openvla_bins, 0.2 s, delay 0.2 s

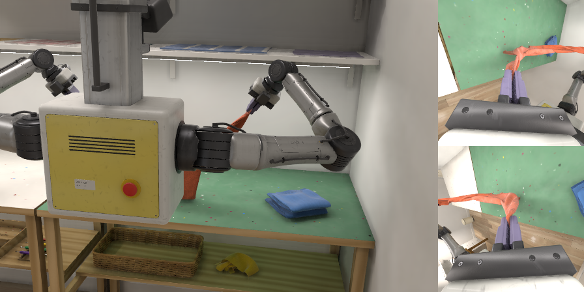R 112 -130 1505, -55 62 56, 81 55 18, 3. L -516 -174 1589, 59 70 41, 80 -40 -45, 4. Base. Camera 1456, 3 -96 -29

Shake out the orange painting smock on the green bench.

129 129 132 156 95 99 0 126 130 133 128 128 128 16 128 128 128
